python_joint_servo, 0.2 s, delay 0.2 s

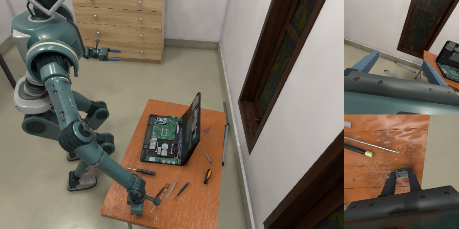R joints 23 75 -74 56 -71 40 -9, 260 -639 12, 1 0 -100, -36 -93 0, 30. L joints -44 30 14 109 -14 22 -132, 357 358 190, 97 -25 -8, -24 -97 8, 110. Torso joints 259. Base. Camera 207 -1085 1069, 26 65 -71, 95 -32 5
right.servo_j([0.394, 1.301, -1.288, 0.982, -1.241, 0.703, -0.155])
right.gripper.move(0.030)
left.servo_j([-0.760, 0.530, 0.237, 1.897, -0.236, 0.389, -2.305])
left.gripper.move(0.110)
torso.move(0.259)
base.move(0.000, 0.000, 0.000)

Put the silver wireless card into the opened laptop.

right.servo_j([0.396, 1.314, -1.291, 1.004, -1.251, 0.699, -0.139])
right.gripper.move(0.025)
